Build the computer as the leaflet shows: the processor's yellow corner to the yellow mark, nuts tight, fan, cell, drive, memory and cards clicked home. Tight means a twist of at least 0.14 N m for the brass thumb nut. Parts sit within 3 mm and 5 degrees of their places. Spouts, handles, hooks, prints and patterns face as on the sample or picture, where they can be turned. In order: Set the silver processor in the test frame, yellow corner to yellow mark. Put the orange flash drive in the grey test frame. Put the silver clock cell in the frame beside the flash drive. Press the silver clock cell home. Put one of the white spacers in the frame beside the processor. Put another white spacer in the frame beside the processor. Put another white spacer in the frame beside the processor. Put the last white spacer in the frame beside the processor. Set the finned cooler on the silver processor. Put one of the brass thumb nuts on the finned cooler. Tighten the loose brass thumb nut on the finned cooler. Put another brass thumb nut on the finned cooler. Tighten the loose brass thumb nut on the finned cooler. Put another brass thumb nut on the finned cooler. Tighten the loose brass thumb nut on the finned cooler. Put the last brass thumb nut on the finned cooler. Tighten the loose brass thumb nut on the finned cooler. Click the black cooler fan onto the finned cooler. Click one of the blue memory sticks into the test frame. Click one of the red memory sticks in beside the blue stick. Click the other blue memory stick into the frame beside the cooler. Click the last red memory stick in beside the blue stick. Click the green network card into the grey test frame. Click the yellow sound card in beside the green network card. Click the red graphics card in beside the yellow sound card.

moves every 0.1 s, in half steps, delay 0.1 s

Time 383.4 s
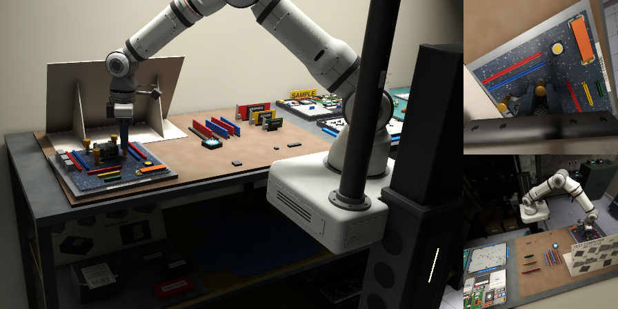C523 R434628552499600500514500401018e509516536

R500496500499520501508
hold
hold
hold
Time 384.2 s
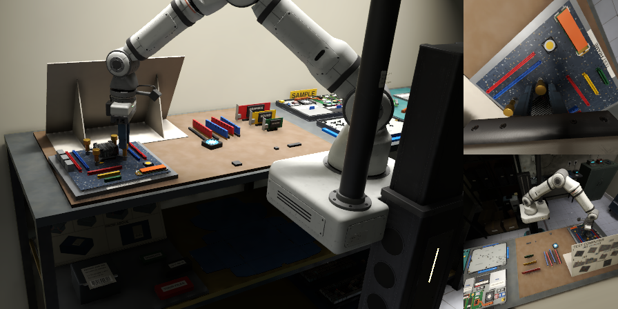C523 R434628552498600500500500400026e510515536

R501500499500476500500
R500500500501452499500
R500500500501424499500
R500500500500400500500
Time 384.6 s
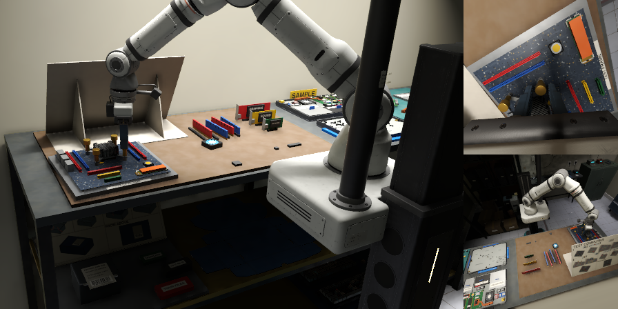C523 R434628552499600500525500403026e509515536

R500498500501390501500
R500498500501388501500
R500500500503388500500
R500500500503388500500
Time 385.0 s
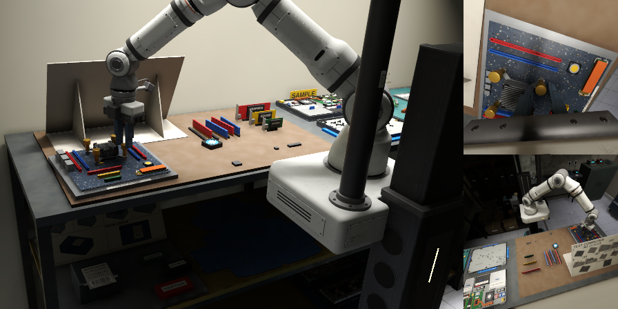C523 R434628552499600499587501452026e510515536

R500500500501386499500
R501500499500386500500
R500500500500388500500
R500498500503388500500
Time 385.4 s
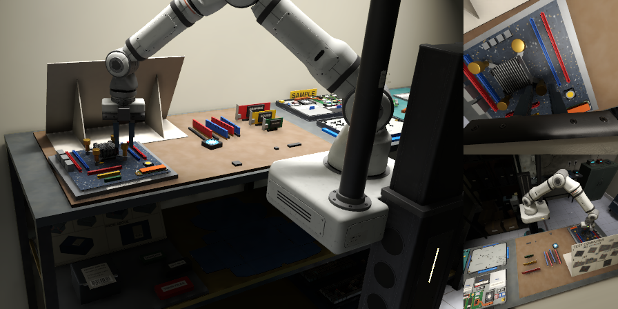C523 R434628552499600499594501533026e509516536

R500500500503388500500
R500500500501388501500
R501500501500388500500
R500498500503388500500
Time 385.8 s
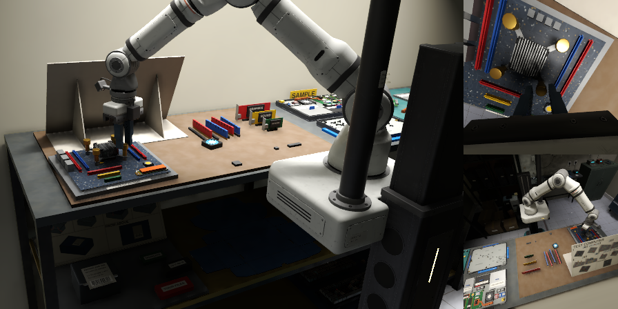C523 R434628552498600499539501592026e509515536

R500500500503388500500
R501500499501386501500
R500500500500386500500
R500498500503388500500
